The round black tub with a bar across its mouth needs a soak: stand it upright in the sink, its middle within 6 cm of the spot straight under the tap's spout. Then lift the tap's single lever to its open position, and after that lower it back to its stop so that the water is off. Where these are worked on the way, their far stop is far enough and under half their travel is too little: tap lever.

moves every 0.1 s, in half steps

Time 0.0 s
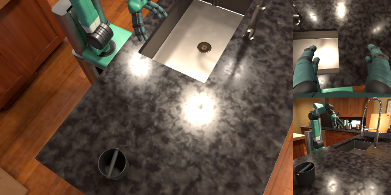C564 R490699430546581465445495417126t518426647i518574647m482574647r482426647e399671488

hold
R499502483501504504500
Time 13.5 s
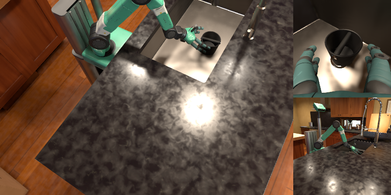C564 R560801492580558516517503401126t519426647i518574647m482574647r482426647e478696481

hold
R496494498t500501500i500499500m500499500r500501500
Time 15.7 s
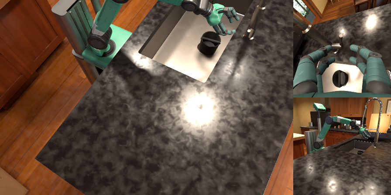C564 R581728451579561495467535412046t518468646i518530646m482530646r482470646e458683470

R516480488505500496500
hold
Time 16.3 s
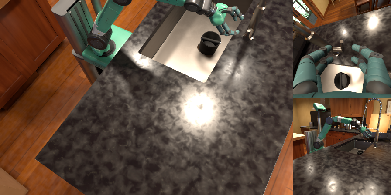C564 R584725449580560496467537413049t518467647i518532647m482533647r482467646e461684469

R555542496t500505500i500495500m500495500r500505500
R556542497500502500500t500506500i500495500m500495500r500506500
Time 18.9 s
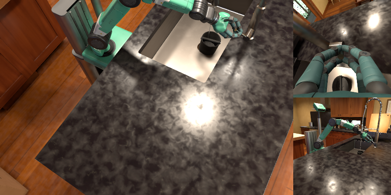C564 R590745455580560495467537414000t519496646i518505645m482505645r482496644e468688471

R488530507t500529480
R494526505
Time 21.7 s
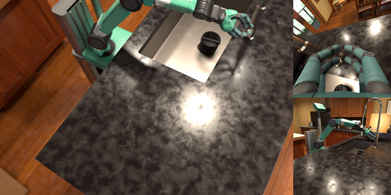C564 R595728445585552495471540413021t519481647i518518647m482518647r482481646e468689467

R423454508t500481499i500519500r500482500
R426456506
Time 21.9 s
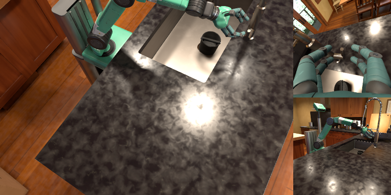C564 R589725446586551495471540413049t519467647i518532647m482531647r482468647e461684468

R440464503t500499500m500503500r500498500
R454472503i500500499
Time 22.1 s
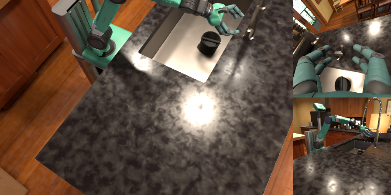C564 R582720447586551495471540413058t519463646i518537647m482537647r482463646e454681469

R476486501i500499500
Rm500499500
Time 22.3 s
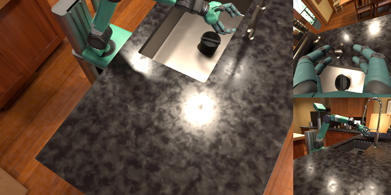C564 R578718447586552495471540413057t519463646i518536646m482537647r482463647e451679470

Rr500501500
Rt500501500i500499500m500499500
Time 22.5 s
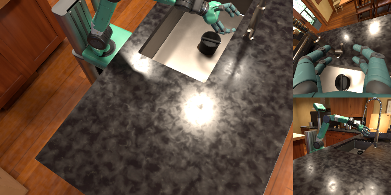C564 R578718447585552495471540413057t519463646i518536647m482537647r482463647e451679470

hold
hold
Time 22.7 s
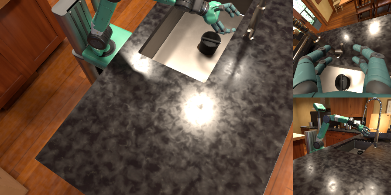C564 R578718447585552495471540413056t519464646i518536647m482536647r482464647e451679470

hold
hold
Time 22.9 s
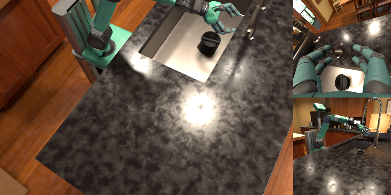C564 R578718447585552495471540413056t519464646i518536647m482536647r482464647e451679470

hold
hold
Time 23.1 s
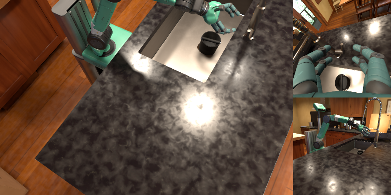C564 R578718447585552495471540413056t519464646i518536647m482536647r482464647e451679470

hold
hold
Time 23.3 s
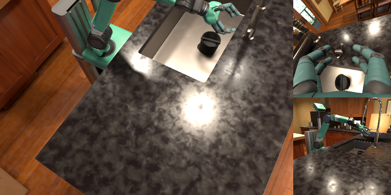C564 R578718447585552495471540413056t519464646i518536647m482536647r482464647e451679470

hold
hold
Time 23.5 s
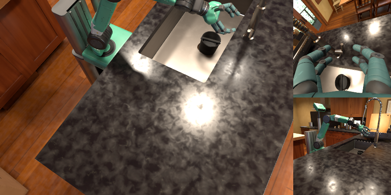C564 R578718447585552495471540413056t519464646i518536647m482536647r482464647e451679470

hold
hold
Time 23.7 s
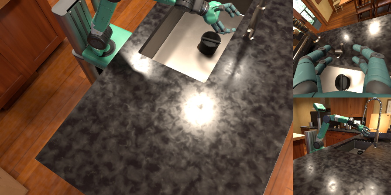C564 R578718447585552495471540413056t519464646i518536647m482536647r482464647e451679470

done
